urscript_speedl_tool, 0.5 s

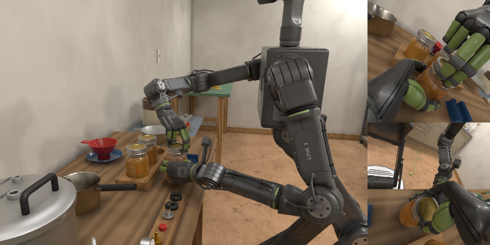R -23 367 971, 0 100 0, 66 0 -75, 66, tips 14 7 124, 24 87 125, 6 88 125, -10 41 57, -22 41 52. L -20 434 964, -6 31 95, 100 -1 6, 72, tips 14 -6 124, 24 -93 125, 6 -93 125, -10 -43 56, -22 -42 51. Base. Camera 500, 0 27 96, 100 -1 0

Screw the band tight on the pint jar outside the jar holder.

speedl(in_tool([0.003, -0.002, 0.001, 0.01, -0.01, 1.40]), a=5) # right
rq_move(120) # right
set_thumb([0.000, 0.000, 0.000]) # right
set_index([0.000, 0.000, 0.000]) # right
set_middle([0.000, 0.000, 0.000]) # right
set_ring([-0.002, 0.002, -0.003]) # right
set_little([0.000, 0.000, 0.000]) # right
speedl(in_tool([0.000, 0.000, 0.000, 0.00, 0.00, 0.00]), a=5) # left
rq_move(102) # left
set_thumb([0.000, 0.000, 0.000]) # left
set_index([0.000, 0.000, 0.000]) # left
set_middle([0.000, 0.000, 0.000]) # left
set_ring([0.000, 0.000, 0.000]) # left
set_little([0.000, 0.000, 0.000]) # left
set_base([0.000, 0.000, 0.000])
